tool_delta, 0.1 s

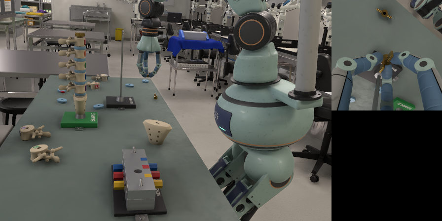R -54 261 1269, 0 100 2, 28 2 -96, 11, tips 0 -15 147, 12 7 146, -10 6 146. Base. Camera 378, 2 31 95, 100 -8 0

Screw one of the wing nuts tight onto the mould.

R491554499499500493489t500506497i494495496m507495496 B500500500
